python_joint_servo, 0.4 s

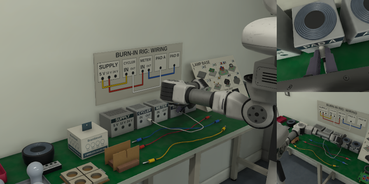R joints -9 89 100 90 131 72 -85, 833 -336 48, 63 -7 -77, -11 -99 0, 12. Torso joints 616. Base. Camera -127 924 637, 68 -67 -29, -70 -72 0
arm.servo_j([-0.161, 1.562, 1.754, 1.573, 2.281, 1.262, -1.481])
arm.gripper.move(0.012)
torso.move(0.616)
base.move(0.000, 0.000, 0.000)

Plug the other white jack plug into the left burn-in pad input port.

arm.servo_j([-0.161, 1.562, 1.751, 1.571, 2.278, 1.261, -1.478])
arm.gripper.move(0.026)
